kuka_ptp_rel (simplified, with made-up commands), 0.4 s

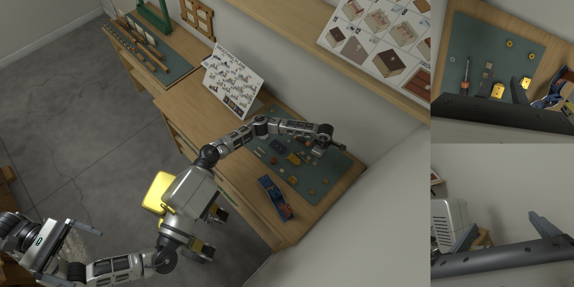R joints 58 146 47 70 -38 115 -159, -39 -273 683, 97 6 -24, 8 -99 7, 110. L joints 77 60 -58 65 -101 95 -17, 531 469 169, 19 -7 -98, -32 -95 1, 36. Torso joints 435. Base. Camera 314 -164 1321, -23 41 -88, 93 37 -7

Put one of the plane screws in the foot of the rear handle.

L: PTP_REL {A1 -3.80, A2 -2.00, A3 -0.42, A4 -10.80, A5 -0.74, A6 -7.22, A7 -6.13}
